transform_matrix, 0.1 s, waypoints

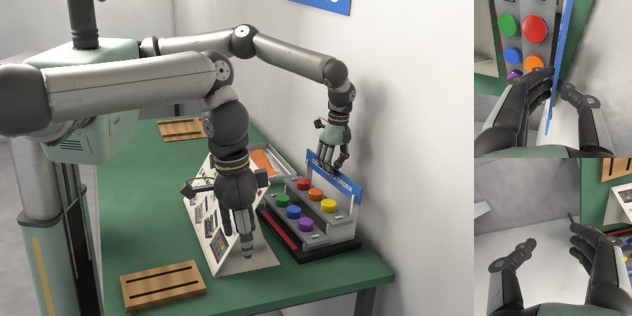R 499 -369 1131, 13 4 -99, -31 95 0, 55, tips 0 -37 145, 23 35 147, 0 36 147, -23 35 146. L 696 183 1017, -2 -3 -100, 83 56 -4, 1, tips 0 12 145, 23 -5 146, 0 -7 146, -23 -8 147. Base. Camera 584 -1048 1617, -13 89 -43, 99 15 1
right matrix: -0.942 -0.310 0.126 0.499 -0.307 0.951 0.044 -0.369 -0.133 0.003 -0.991 1.131; gripper: 0.055; thumb: 0.000 -0.037 0.145; index: 0.023 0.035 0.147; middle: 0.000 0.036 0.147; ring: -0.023 0.035 0.146
left matrix: -0.564 0.825 -0.023 0.696 0.825 0.563 -0.033 0.183 -0.014 -0.037 -0.999 1.017; gripper: 0.001; thumb: 0.000 0.012 0.145; index: 0.023 -0.005 0.146; middle: 0.000 -0.007 0.146; ring: -0.023 -0.008 0.147
base: 0.000 0.000 0.000

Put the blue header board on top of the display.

right matrix: -0.941 -0.312 0.126 0.499 -0.310 0.950 0.037 -0.369 -0.132 -0.004 -0.991 1.131; gripper: 0.056; thumb: 0.000 -0.038 0.145; ring: -0.023 0.036 0.146
left matrix: -0.557 0.830 -0.022 0.697 0.830 0.556 -0.034 0.183 -0.016 -0.037 -0.999 1.017; gripper: 0.005; thumb: 0.000 0.014 0.146; index: 0.023 -0.008 0.146; middle: 0.000 -0.009 0.147; ring: -0.023 -0.011 0.147
base: 0.000 0.001 0.000
